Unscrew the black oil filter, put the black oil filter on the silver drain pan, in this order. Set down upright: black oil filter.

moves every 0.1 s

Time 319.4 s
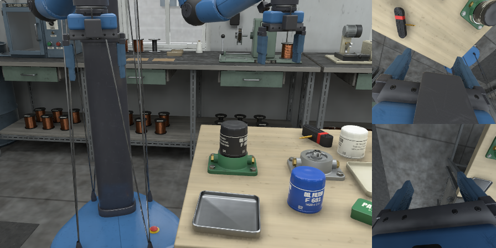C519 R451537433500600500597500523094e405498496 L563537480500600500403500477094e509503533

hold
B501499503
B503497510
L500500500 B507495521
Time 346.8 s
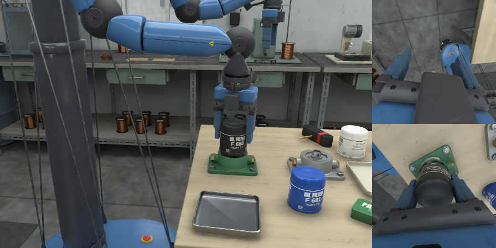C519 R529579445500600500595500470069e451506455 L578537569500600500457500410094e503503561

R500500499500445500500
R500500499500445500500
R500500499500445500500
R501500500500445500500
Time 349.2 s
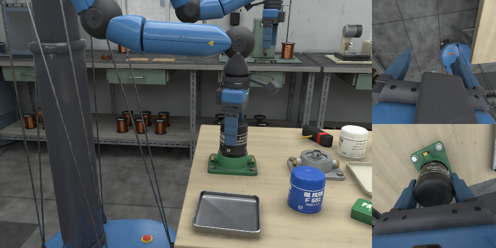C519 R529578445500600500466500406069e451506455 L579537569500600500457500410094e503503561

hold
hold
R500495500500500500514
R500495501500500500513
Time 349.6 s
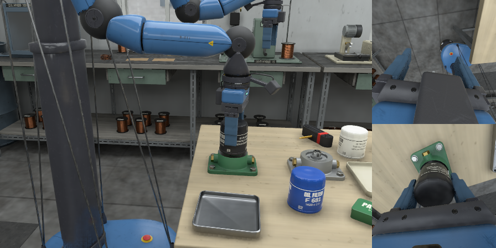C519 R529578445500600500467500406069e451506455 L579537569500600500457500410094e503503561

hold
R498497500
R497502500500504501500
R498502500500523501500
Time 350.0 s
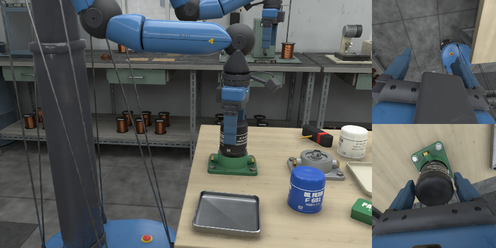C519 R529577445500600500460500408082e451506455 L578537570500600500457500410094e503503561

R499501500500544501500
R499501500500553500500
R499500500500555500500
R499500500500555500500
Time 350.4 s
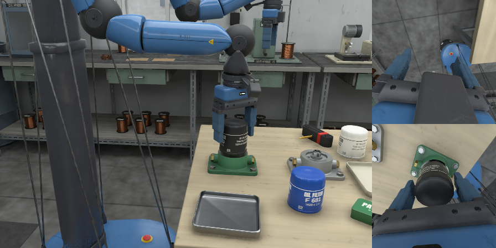C519 R529577445500600500407500465082e451506455 L578537569500600500457500410094e503503561

R500500500500555500500
R500500500500555500500
R500500500500555500500
R500500500500555501500
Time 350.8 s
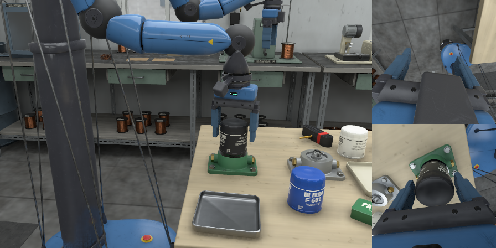C519 R529578445500600500411500546082e451506455 L578537569500600500457500410094e503503561

R499500500500555501500
R500500500500554500500
R500500500500554500500
R500500500500555500500
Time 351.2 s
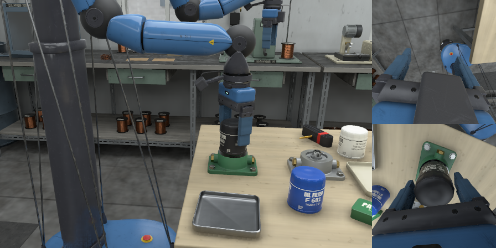C519 R529578445500600500474500596082e451506455 L578537569500600500457500410094e503503561

R500500500500555500500
R500500500500555500500
R500500500500555500500
R500500500500555500500
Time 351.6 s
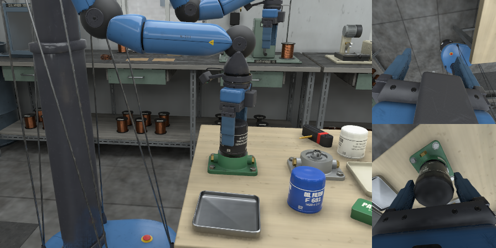C519 R529578445500600500554500584082e451506455 L578537569500600500457500410094e503503561

R499500500500555500500
R499500500500555500500
R500500500500555500500
R500500500500555500500
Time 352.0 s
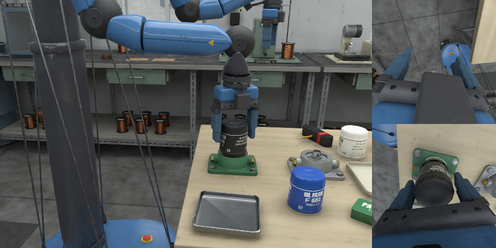C519 R529578445500600500599500516082e451506455 L578537569500600500457500410094e503503561

R500500501500555500500
R500500501500555500500
R500500500500555500500
R500500500500555500500
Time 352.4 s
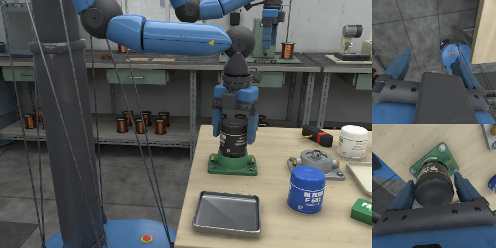C519 R529578445500600500578500437082e451506455 L578537569500600500457500410094e503503561

R500500500500554500467
R500500500500554500500
R500500500500551500500
R500500500500532500500
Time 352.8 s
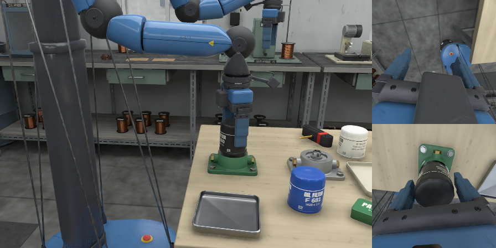C519 R529578445500600501513500401075e451506455 L578537569500600500457500410094e503503561

R499500500500508500500
R499499500500479500500
R499499500500456500500
R499499500500446500500
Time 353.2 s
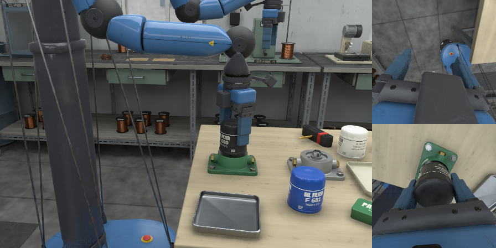C519 R529578445500600500551500414069e451506455 L578537569500600500457500410094e503503561

R499499500500445500500
R500499500500445500500
R500499499500445500500
R500499499500445500500
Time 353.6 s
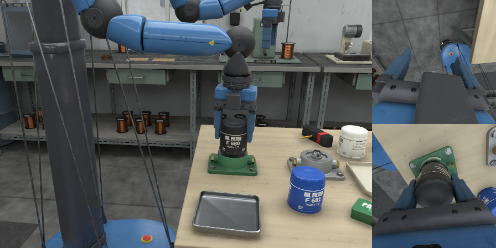C519 R529578445500600500598500481069e451506455 L578537570500600500457500410094e503503561

R500499499500445500500
R500499499500445500500
R500499499500445500500
R501499499500445500500
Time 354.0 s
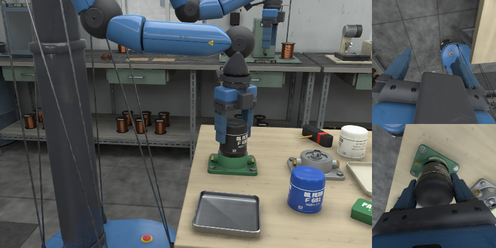C519 R529578445500600500580500560069e451506455 L578537570500600500457500410094e503503561

R501499500500445500500
R501499500501445500500
R501499500501445500500
R501499500501445500500
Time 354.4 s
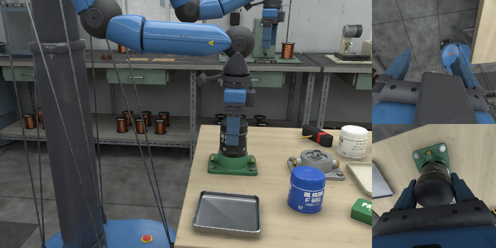C519 R529578445499600500510500600069e451506455 L578537569500600500457500410094e503503560

R501499500501445500500
R501499500501445500500
R501499500501445500500
R501499501501445500500
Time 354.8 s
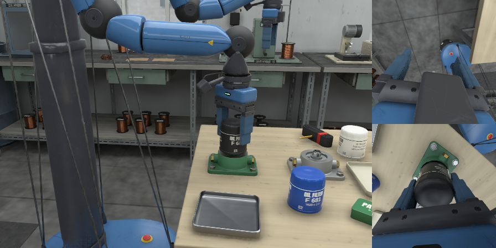C519 R529578445500600499433500574069e451506455 L578537569500600500457500410094e503503561

R501499501501445500500
R501499501501444500500
R501498501501445500500
R500497501501445501500
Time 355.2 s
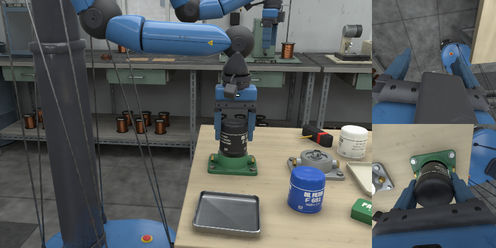C519 R529578445500600500400500500069e451506455 L578537569500600500457500410094e503503561

R500496501500445501500
R500496501500445500500
R500495501500444500500
R500495501500445500500
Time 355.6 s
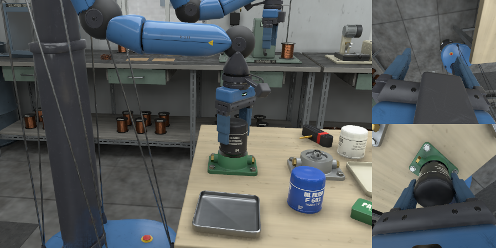C519 R529578445500600500433500425069e451506455 L579537569500600500457500410094e503504561

R500495501500449500500
R500495501500468500500
hold
R499495501500498500500
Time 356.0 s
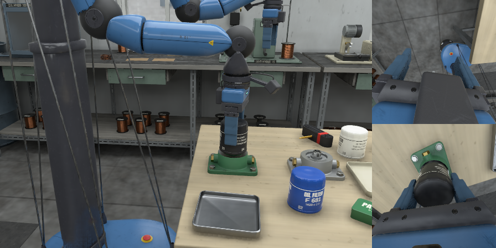C519 R529578445500600500466500406069e451506455 L579537569500600500457500410094e503503561

hold
hold
R499495500500500500514
R499495500500500500513
hold
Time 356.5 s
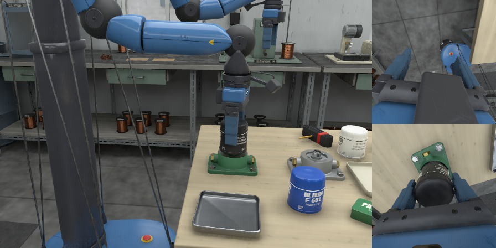C519 R530577445501600500467500406081e451506455 L579537569500600500457500410094e503503561

hold
R498501501500504501500
R499502500500523501500
R500502500500544501500
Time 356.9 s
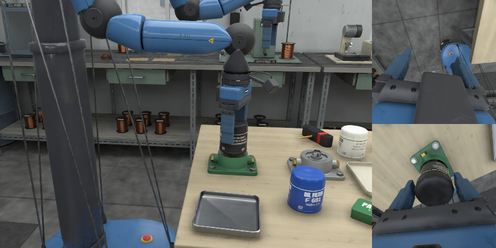C519 R529577445500600500445500416082e451506455 L578537569500600500457500410094e503503561

R500501500500553500500
R499500500500555500500
R499500500500555500500
R499501500500555500500
